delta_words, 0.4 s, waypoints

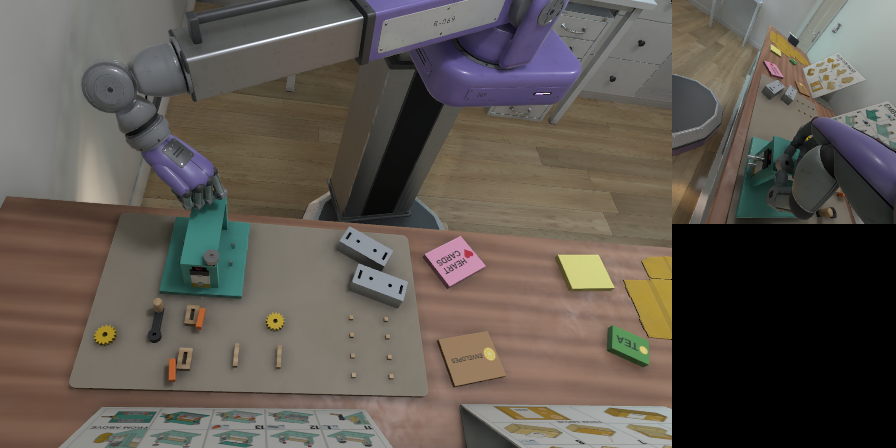R -129 652 492, 0 100 1, 93 0 -38, 6, tips 17 30 104, 18 65 105, 7 36 86, -8 31 78, -18 32 70. Base. Camera 766, 14 81 58, 98 -18 0

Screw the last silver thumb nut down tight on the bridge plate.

R left 1 down 1 away 1 cw 49 tipleft 1 close 6t500505498i501493497m500498496r500499496l501499496 B500500500
